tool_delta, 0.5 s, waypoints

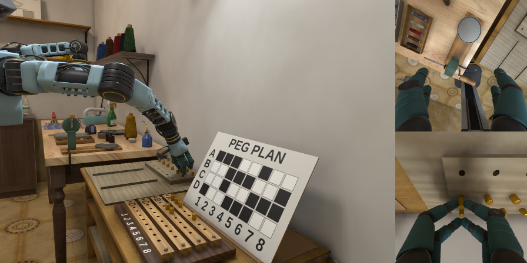R -35 324 1084, 38 90 23, -51 0 86, 7, tips 19 -12 130, 19 12 131, -19 6 128, -19 -5 128. L -572 44 1338, 0 100 0, 84 0 -55, 112, tips 19 66 131, 19 -66 131, -19 -66 131, -19 66 131. Base. Camera 383, 1 15 99, 100 -4 0

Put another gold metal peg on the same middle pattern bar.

R505453432507500515493t500512495i500481491m500488494r500512494 L500500500 B500500500
